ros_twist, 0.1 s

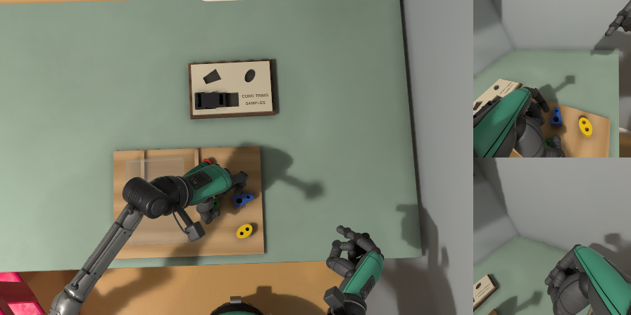R 391 286 141, 9 80 -59, 99 -12 0, 0, tips 21 44 80, 17 48 124, 6 44 74, -10 40 66, -22 39 60. L 251 448 55, 9 -38 -92, -97 -23 0, 26, tips 16 -18 107, 16 -75 107, 7 -44 74, -10 -40 66, -21 -39 59. Base. Camera 177 302 1352, 10 16 -98, 85 -53 0

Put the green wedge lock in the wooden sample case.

right_twist: {linear: {x: 0.000, y: 0.000, z: 0.000}, angular: {x: 0.00, y: 0.00, z: 0.00}}
right_gripper: {position: 0.000}
right_thumb: {thumb_x: 0.000, thumb_y: 0.000, thumb_z: 0.000}
right_index: {index_x: 0.000, index_y: 0.000, index_z: 0.000}
right_middle: {middle_x: 0.000, middle_y: 0.000, middle_z: 0.000}
right_ring: {ring_x: 0.000, ring_y: 0.000, ring_z: 0.000}
right_little: {little_x: 0.000, little_y: 0.000, little_z: 0.000}
left_twist: {linear: {x: -0.116, y: 0.025, z: -0.033}, angular: {x: 0.20, y: 0.05, z: -0.06}}
left_gripper: {position: 0.028}
left_thumb: {thumb_x: 0.000, thumb_y: 0.000, thumb_z: 0.000}
left_index: {index_x: 0.000, index_y: 0.000, index_z: 0.000}
left_middle: {middle_x: 0.000, middle_y: 0.000, middle_z: 0.000}
left_ring: {ring_x: 0.000, ring_y: 0.000, ring_z: 0.000}
left_little: {little_x: 0.000, little_y: 0.000, little_z: 0.000}
cmd_vel: {linear: {x: 0.000, y: 0.000}, angular: {z: 0.00}}
